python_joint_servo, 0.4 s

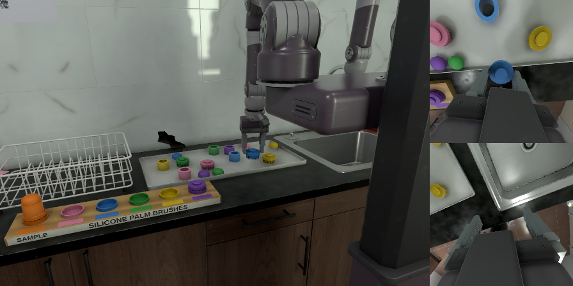R joints 12 8 52 113 -5 -1 5, 327 -246 200, 13 -2 -99, -21 -98 0, 94. L joints -16 49 30 98 -2 -3 2, 404 88 93, 10 -3 -99, -27 -96 0, 53. Torso joints 918. Base. Camera -492 554 451, 89 -32 -31, -34 -94 -2
right.servo_j([0.210, 0.140, 0.913, 1.975, -0.090, -0.015, 0.089])
right.gripper.move(0.094)
left.servo_j([-0.283, 0.851, 0.519, 1.712, -0.033, -0.049, 0.038])
left.gripper.move(0.053)
torso.move(0.918)
base.move(0.000, 0.000, 0.000)

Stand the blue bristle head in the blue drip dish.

right.servo_j([0.211, 0.143, 0.907, 1.979, -0.093, -0.016, 0.091])
left.servo_j([-0.003, 0.788, 0.595, 1.818, 0.025, -0.167, -0.023])
left.gripper.move(0.049)
